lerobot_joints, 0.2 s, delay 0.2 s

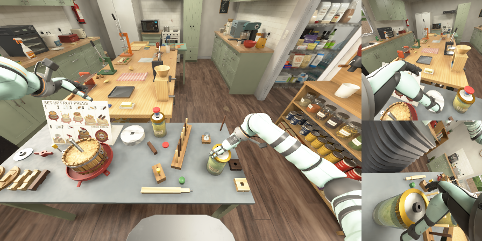R joints 32 52 -30 101 124 -98 -50, 406 -202 191, 17 7 -98, -39 92 0, 81, tips 13 -23 96, 18 102 96, 4 102 97. L joints 38 97 -20 118 89 -67 117, 490 354 459, 41 -49 -77, -76 -64 1, 81, tips 13 10 103, 18 -89 104, 3 -89 105. Torso joints 362. Base. Head 0 42. Camera 90 1 698, 72 0 -69, 0 -100 0
{"right_j1.pos": 32.0, "right_j2.pos": 51.6, "right_j3.pos": -29.6, "right_j4.pos": 101.5, "right_j5.pos": 123.7, "right_j6.pos": -97.5, "right_j7.pos": -49.6, "right_grip.pos": 100, "right_thumb_x.pos": 12.9, "right_thumb_y.pos": -22.9, "right_thumb_z.pos": 96.2, "right_index_x.pos": 17.9, "right_index_y.pos": 102.1, "right_index_z.pos": 96.4, "right_middle_x.pos": 3.7, "right_middle_y.pos": 102.5, "right_middle_z.pos": 97.3, "left_j1.pos": 37.5, "left_j2.pos": 97.0, "left_j3.pos": -20.3, "left_j4.pos": 117.8, "left_j5.pos": 89.3, "left_j6.pos": -66.9, "left_j7.pos": 116.7, "left_grip.pos": 100, "left_thumb_x.pos": 12.7, "left_thumb_y.pos": 10.3, "left_thumb_z.pos": 103.3, "left_index_x.pos": 17.8, "left_index_y.pos": -89.0, "left_index_z.pos": 104.3, "left_middle_x.pos": 3.4, "left_middle_y.pos": -89.5, "left_middle_z.pos": 105.3, "t1.pos": 362.2, "forward.pos": 0.0, "left.pos": 0.0, "turn_left.pos": 0.0, "pan.pos": 0.0, "tilt.pos": 41.9}

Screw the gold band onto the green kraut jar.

{"right_j1.pos": 31.2, "right_j2.pos": 49.9, "right_j3.pos": -30.1, "right_j4.pos": 99.5, "right_j5.pos": 121.6, "right_j6.pos": -96.8, "right_j7.pos": -51.7, "right_grip.pos": 100, "right_thumb_x.pos": 12.9, "right_thumb_y.pos": -23.2, "right_thumb_z.pos": 96.1, "right_index_x.pos": 17.8, "right_index_y.pos": 101.3, "right_index_z.pos": 95.9, "right_middle_x.pos": 3.8, "right_middle_y.pos": 102.5, "right_middle_z.pos": 97.2, "left_j1.pos": 37.5, "left_j2.pos": 97.0, "left_j3.pos": -20.3, "left_j4.pos": 117.8, "left_j5.pos": 89.3, "left_j6.pos": -66.9, "left_j7.pos": 116.7, "left_grip.pos": 100, "left_thumb_x.pos": 12.7, "left_thumb_y.pos": 10.2, "left_thumb_z.pos": 103.3, "left_index_x.pos": 17.8, "left_index_y.pos": -89.0, "left_index_z.pos": 104.3, "left_middle_x.pos": 3.4, "left_middle_y.pos": -89.4, "left_middle_z.pos": 105.3, "t1.pos": 362.2, "forward.pos": 0.0, "left.pos": 0.1, "turn_left.pos": 0.0, "pan.pos": -0.2, "tilt.pos": 41.9}
